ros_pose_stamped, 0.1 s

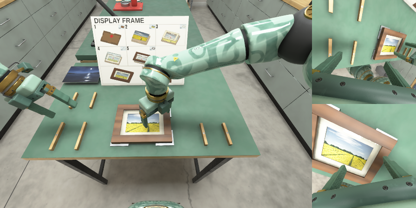R 428 -3 56, -1 0 -100, 62 -78 0, 96. L 409 312 132, 2 -50 -87, 0 -87 50, 110. Base. Head 0 52. Camera 145 0 498, 61 0 -79, 0 -100 0
right_pose: {position: {x: 0.4282, y: -0.0029, z: 0.0562}, orientation: {x: -0.944, y: -0.329, z: 0.003, w: 0.001}}
right_gripper: {position: 0.0964}
left_pose: {position: {x: 0.4085, y: 0.3117, z: 0.1317}, orientation: {x: 0.966, y: 0.002, z: 0.008, w: 0.257}}
left_gripper: {position: 0.1099}
base: {forward: 0.0000, left: 0.0000, turn_left: 0.000}
head: {pan: 0.000, tilt: 0.908}

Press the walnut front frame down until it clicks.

right_pose: {position: {x: 0.4286, y: 0.0152, z: 0.0561}, orientation: {x: -0.883, y: -0.468, z: 0.003, w: 0.003}}
right_gripper: {position: 0.1100}
left_pose: {position: {x: 0.4084, y: 0.3116, z: 0.1319}, orientation: {x: 0.966, y: 0.002, z: 0.009, w: 0.257}}
head: {pan: 0.002, tilt: 0.907}
